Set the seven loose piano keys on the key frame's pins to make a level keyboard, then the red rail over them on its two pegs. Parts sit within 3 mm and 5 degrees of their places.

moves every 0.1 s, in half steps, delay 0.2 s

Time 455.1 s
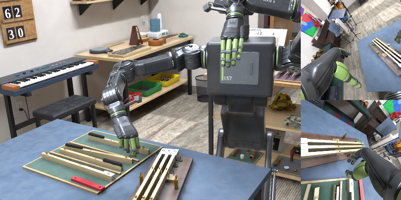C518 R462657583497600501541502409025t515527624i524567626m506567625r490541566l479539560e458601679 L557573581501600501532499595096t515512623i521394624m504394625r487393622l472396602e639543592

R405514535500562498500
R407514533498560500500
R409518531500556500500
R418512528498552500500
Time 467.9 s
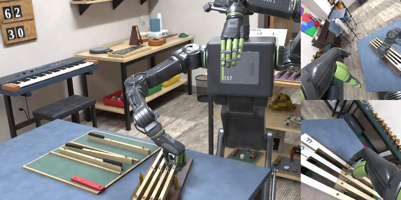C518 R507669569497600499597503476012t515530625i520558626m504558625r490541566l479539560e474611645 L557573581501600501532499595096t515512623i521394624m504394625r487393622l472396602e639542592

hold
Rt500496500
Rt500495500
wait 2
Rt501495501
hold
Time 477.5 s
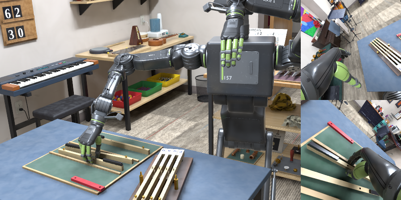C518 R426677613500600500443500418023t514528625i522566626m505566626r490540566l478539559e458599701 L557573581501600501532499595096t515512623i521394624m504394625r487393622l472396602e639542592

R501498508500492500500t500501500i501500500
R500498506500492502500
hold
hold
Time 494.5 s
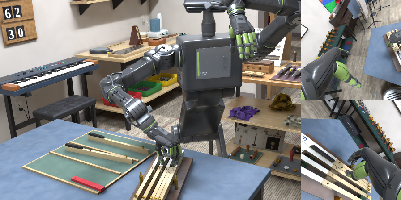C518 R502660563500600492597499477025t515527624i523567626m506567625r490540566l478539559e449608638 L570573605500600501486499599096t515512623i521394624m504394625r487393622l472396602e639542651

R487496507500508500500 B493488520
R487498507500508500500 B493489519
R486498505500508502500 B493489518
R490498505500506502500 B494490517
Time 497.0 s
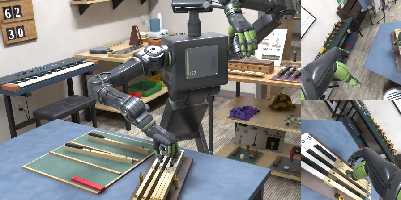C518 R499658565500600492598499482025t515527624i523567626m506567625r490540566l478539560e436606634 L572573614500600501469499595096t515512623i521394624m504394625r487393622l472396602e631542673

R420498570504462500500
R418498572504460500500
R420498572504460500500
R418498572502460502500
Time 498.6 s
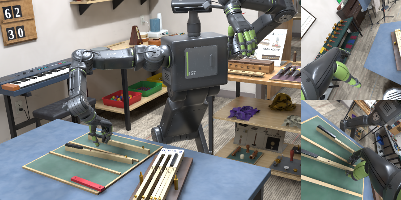C518 R432663623501600499560500580025t515527624i523567626m506567625r490540566l478539560e415585668 L572573614500600501469499595096t515512623i521394624m504394625r487393622l472396602e632542673

R470504528500486502500
R485500517
R498498506
hold
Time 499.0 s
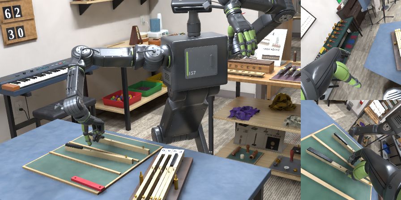C518 R423665631500600500548500588025t515527624i523567626m506567625r490540566l478539560e414582672 L572573614500600501469499595096t515512623i521394624m504394625r487393622l472396602e632542673

hold
hold
R500516498
R500534494
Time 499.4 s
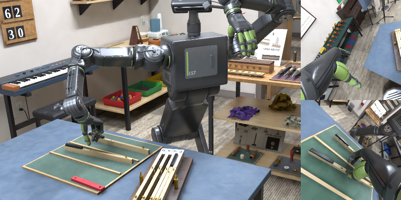C518 R422665631500600500547500588025t515527624i523567626m506567625r490540566l478539560e414582672 L572573614500600501469499595096t515512623i521394624m504394625r487393622l472396602e632542673

R500542496
R500540500
R502532500
R502520502
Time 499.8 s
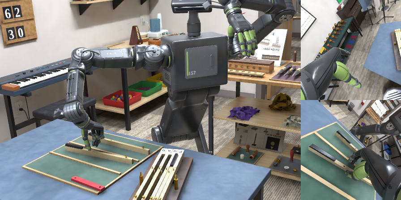C518 R422673630500600500547500588025t515527624i523567626m506567625r490540566l478539560e415586668 L572573614500600501469499595096t515512623i521394624m504394625r487393622l472396602e632542673

R502508502
hold
R502498502
hold
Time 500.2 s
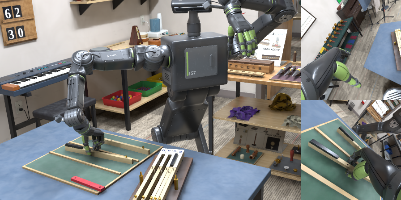C518 R422677630500600500547500588025t515527624i523567626m506567625r490540566l478539559e415587667 L572573614500600501469499595096t515512623i521394624m504394625r487393622l472396602e632542673

Rt501508500i498494500m498493501
Rt501510500
Ri499494500m499493500
Ri499494500m500495500
Rt500503500i500494500m500494499
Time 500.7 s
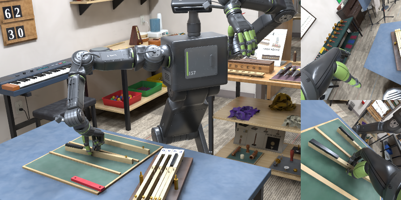C518 R422677630500600500547500588012t515534625i522562626m504561626r490540566l478539560e415587667 L572573614500600501469499595096t515512623i521394624m504394625r487393622l472396602e632542673

Rt500504499i499493499m500491498
Rt500506498i499491498m500490496
Rt500509497i499491497m500491495
Rt501513496
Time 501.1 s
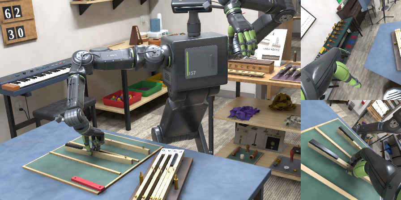C518 R422677630500600500547500588009t515533625i521557626m504557626r490540566l478539560e415587667 L572573614500600501469499595096t515512623i521394624m504394625r487393622l472396602e632542673

Rt501516495m501496497
hold
hold
R500480502
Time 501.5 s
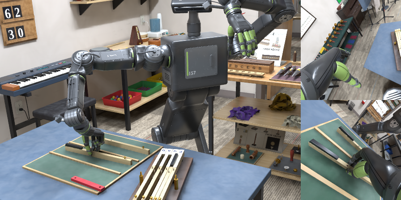C518 R422677630500600500547500588007t515533625i521556626m504556625r490540566l478539560e415587667 L572573614500600501469499595096t515512623i521394624m504394625r487393622l472396602e632542673

R500460502
R502444504
R502436504
R502436502
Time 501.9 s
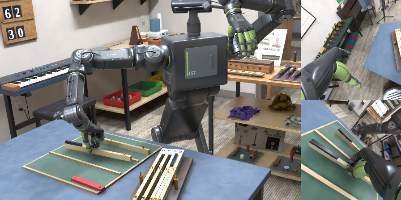C518 R422670630500600500547500588008t515534625i521556626m504556625r490540566l478539560e414584670 L572573614500600501469499595096t515512623i521394624m504394625r487393622l472396602e632542673

R502444502
R502466502
hold
hold
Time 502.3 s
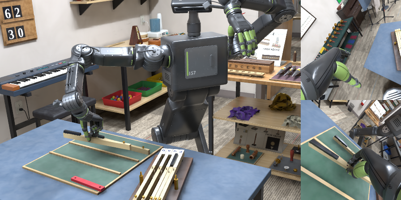C518 R422660630500600499547501588007t515534625i521556626m504556625r490540566l478539559e414581673 L572573615500600501469499595096t515512623i521394624m504394625r487393622l472396602e632542673

hold
hold
R515494489500508500500
R532490476500516500500
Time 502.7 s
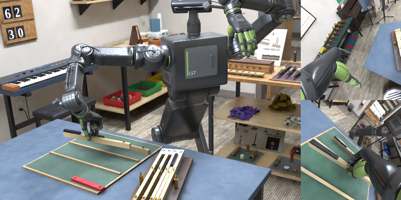C518 R422660630500600500547500588007t515534625i521556626m504556625r490540566l478539560e414581673 L572573614500600501469499595096t515512623i521394624m504394625r487393622l472396602e632542673

R545486463500524500500
R553486456500528500500
R564486447498534500500
R571486439498540500500
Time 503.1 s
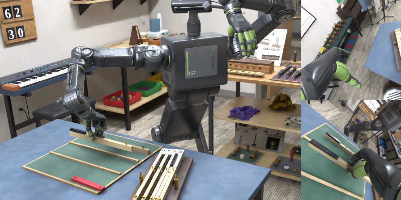C518 R431658622500600500561500579007t515534625i521556626m504556625r490540566l478539560e414584669 L572573614500600501469499595096t515512623i521394624m504394625r487393622l472396602e632542673

R575490435498542500500
R577496436498542500500
R577496436498542500500
R577496436498542500500
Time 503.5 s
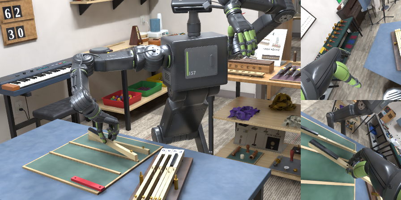C518 R444656610500600499580501560007t515534625i521556626m504556625r490540566l478539559e416589664 L572573614500600501469499595096t515512623i521394624m504394625r487393622l472396602e632542673

R577496434498542500500
R575498433498542500500
R575498435498542500500
R577498436498544500500
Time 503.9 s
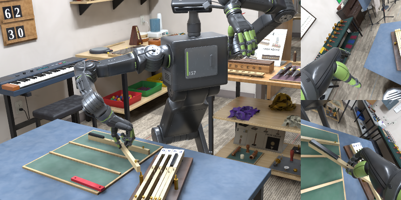C518 R461656595499600499595501533007t515534625i521556626m504556625r490540566l478539560e419596655 L572573614500600501469499595096t515512623i521394624m504394625r487393622l472396602e632542673

R577496436498542500500e527518458
R575496437498540500500e529514458
R567496443498538500500
R558498450498534500500
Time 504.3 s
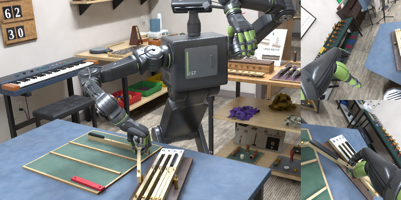C518 R478656581499600500600501501007t515534625i521556626m504556625r490540566l478539560e425601647 L572573614500600501469499595096t515512623i521394624m504394625r487393622l472396602e632542673

R547498459498528502500
R539498467498520502500
R536500473498512500500
R534504474
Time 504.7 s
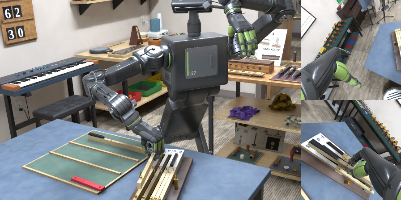C518 R490656570499600500598501478007t515534625i521556626m504556625r490540566l478539560e431604639 L572573614500600501469499595096t515512623i521394624m504394625r487393622l472396602e632542673

R521512484
R510518495
R504512500
hold
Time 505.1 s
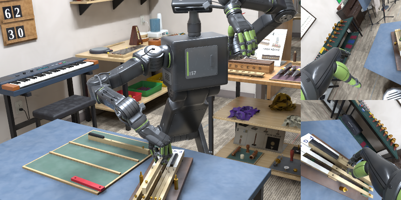C518 R495659565499600499597501475007t515534625i521556626m504556625r490540566l478539560e436607634 L572573614500600501469499595096t515512623i521394624m504394625r487393622l472396602e632542673

hold
hold
hold
R500486504
R498478504
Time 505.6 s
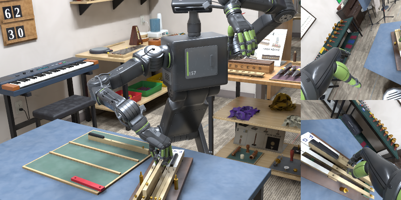C518 R495660565499600499597501475007t515534625i521556626m504556625r490540566l478539559e437607634 L572573614500600501469499595096t515512623i521394624m504394625r487393622l472396602e631542673

R500490504
R502510504500502500500
R502512502
hold
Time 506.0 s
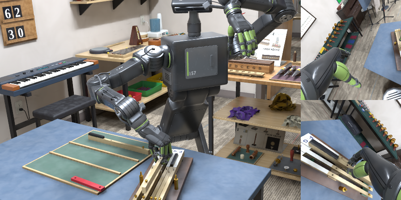C518 R495658565499600499597501475007t515534625i521556626m504556625r490540566l478539559e436607634 L572573614500600501469499595096t515512623i521394624m504394625r487393622l472396602e631542673

hold
hold
hold
R500502498500498500500
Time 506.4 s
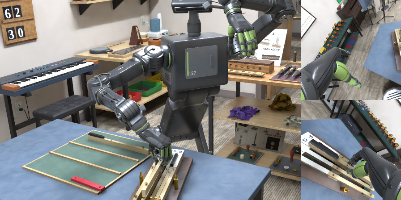C518 R495660565499600499597501474007t515534625i521556626m504556625r490540566l478539560e436607634 L572573614500600501469499595096t515512623i521394624m504394625r487393622l472396602e632542673

R500506494502498498500
R502510496
R504510502498500502500
R502506504
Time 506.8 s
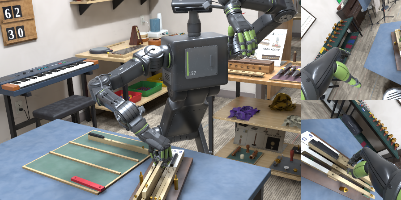C518 R495661564500600500597500475007t515534625i521556626m504556625r490540566l478539560e437608633 L572573614500600501469499595096t515512623i521394624m504394625r487393622l472396602e632542673

hold
hold
hold
R502496502
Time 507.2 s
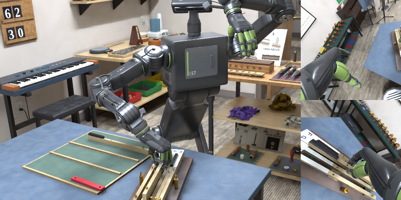C518 R495663564499600499597501475007t515534625i521556626m504556625r490540566l478539559e437609634 L572573614500600501469499595096t515512623i521394624m504394625r487393622l472396602e632542673

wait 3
R502498504500500498500
hold
R500498502
R500500502500500498500
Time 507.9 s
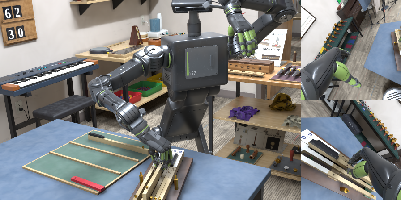C518 R495663564499600499597500475007t515534625i521556626m504556625r490540566l478539560e437609634 L572573614500600501469499595096t515512623i521394624m504394625r487393622l472396602e631542673

R502504502
R502506502502500500500
R500506502502500500500
R500502502
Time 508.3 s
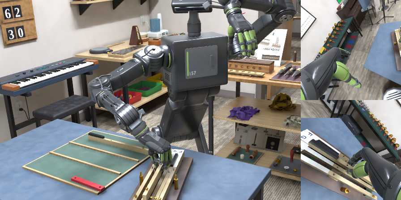C518 R495664564501600499597499475007t515534625i521556626m504556625r490540566l478539559e437609634 L572573614500600501469499595096t515512623i521394624m504394625r487393622l472396602e632542673

hold
R502496502500500500500
hold
hold
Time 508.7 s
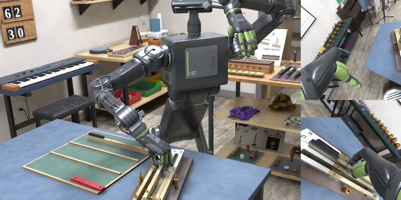C518 R495665564501600500597499475007t515534625i521556626m504556625r490540566l478539559e438610633 L572573614500600501469499595096t515512623i521394624m504394625r487393622l472396602e632542673

R502492504498500498500
R502486504496500496500
R500484504494500494500
R502486504494500494500
hold
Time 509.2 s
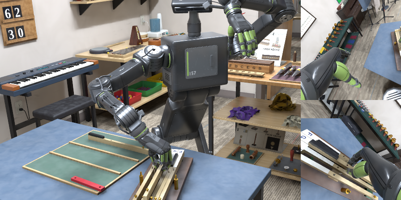C518 R495663564503600499597497475007t515534625i521556626m504556625r490540566l478539560e437610635 L572573614500600501469499595096t515512623i521394624m504394625r487393622l472396602e632542673

hold
hold
hold
hold
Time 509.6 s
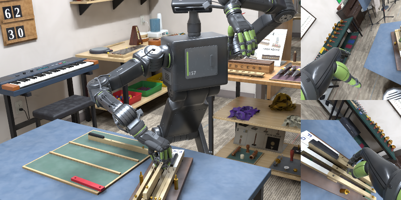C518 R495663564505600497597494475007t515534625i521556626m504556625r490540566l478539560e436609635 L572573614500600501469499595096t515512623i521394624m504394625r487393622l472396602e632542673

R500496502502500502500
R500498502504500506500
R502500502503500508500
R502500502501500508500
R502502502502500504500
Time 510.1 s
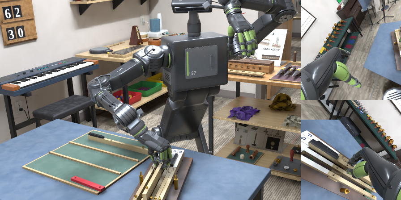C518 R495663564502600499597497475007t515534625i521556626m504556625r490540566l478539560e437609634 L572573614500600501469499595096t515512623i521394624m504394625r487393622l472396602e632542673

R502504502502500500500
R500506502502500500500
R500504502502500500500e504496494
R502502502
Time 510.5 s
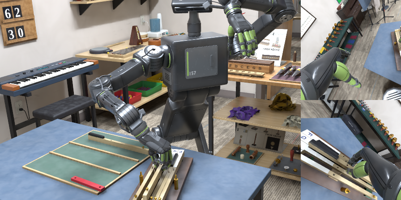C518 R495664564500600500597500475007t515534625i521556626m504556625r490540566l478539560e438610633 L572573614500600501469499595096t515512623i521394624m504394625r487393622l472396602e632542673

hold
hold
hold
hold
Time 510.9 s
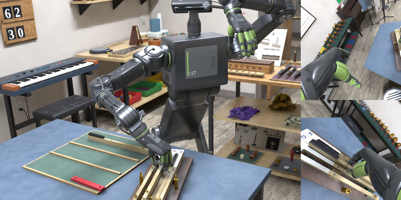C518 R495665564500600501597500475007t515534625i521556626m504556625r490540566l478539560e438609633 L572573614500600501469499595096t515512623i521394624m504394625r487393622l472396602e632542673

hold
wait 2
R502496502498500500500
R502496504496500502500
R502498506494500502500
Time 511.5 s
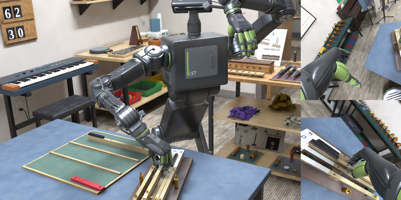C518 R495665564500600501597500475007t515534625i521556626m504556625r490540566l478539560e438609633 L572573614500600501469499595096t515512623i521394624m504394625r487393622l472396602e632542673

R502500506492500501500
R502500504492502501500
hold
hold
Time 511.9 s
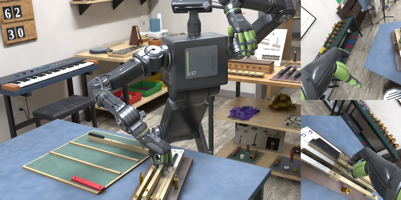C518 R495665564499600497597500475007t515534625i521556626m504556625r490540566l478539560e437609634 L572573614500600501469499595096t515512623i521394624m504394625r487393622l472396602e632542673

hold
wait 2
R502496502500498500500
R502498502
R502502502
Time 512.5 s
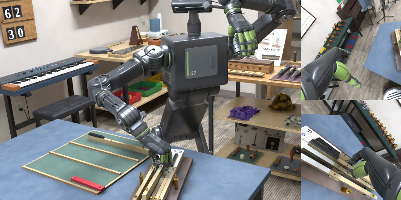C518 R495666564499600496597500474007t515534625i521556626m504556625r490540566l478539560e436609635 L572573614500600501469499595096t515512623i521394624m504394625r487393622l472396602e632542673

R502504504498500502500
R502502504494500504500
R502498504490500503500
hold
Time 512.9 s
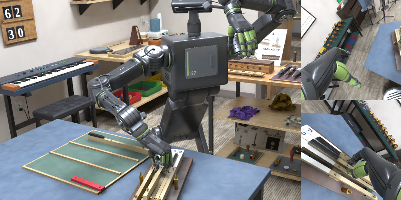C518 R495667564498600495597501475007t515534625i521556626m504556625r490540566l478539560e436609635 L572573614500600501469499595096t515512623i521394624m504394625r487393622l472396602e632542673

R500498504
hold
R502496502
hold
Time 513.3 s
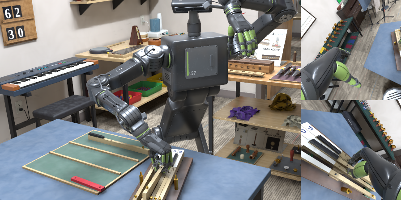C518 R495667564497600491597500475007t515534625i521556626m504556625r490540566l478539559e435609636 L572573614500600501469499595096t515512623i521394624m504394625r487393622l472396602e632542673

hold
hold
Rt499502500i500496499m500501500
Rt499500500i500499500m500499500
Rt500498500i500502500m500502500
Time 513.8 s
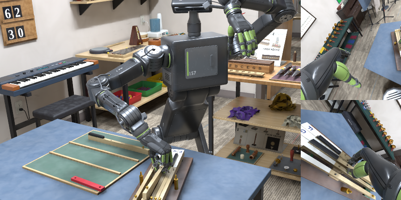C518 R495667564497600491597500475008t515534625i521556626m504556625r490540566l478539560e435609636 L572573614500600501469499595096t515512623i521394624m504394625r487393622l472396602e632542673

Rt500497500i499504500m500504500
Rt500494499i500511500m500508500
Rt500496499i501508499m501506500
Rt500499499i502504499
